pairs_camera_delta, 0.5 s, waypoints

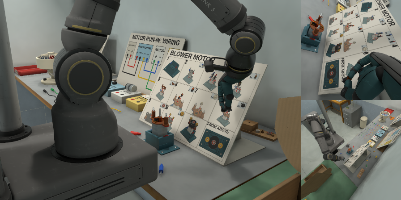R 192 25 738, 0 97 22, 2 -22 97, 0, tips 15 29 90, 16 45 91, 6 38 53. Base. Camera 411, -1 -95 -30

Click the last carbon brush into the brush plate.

position x=-143 y=-18 z=+118 rotation rx=+10.3 ry=-27.5 rz=-8.1 thumb thumb_x=+1 thumb_y=+4 thumb_z=-2 index index_x=+1 index_y=-4 index_z=-2 middle middle_x=+0 middle_y=+0 middle_z=+0 | base forward=+0 left=+0 turn_left=+0.0
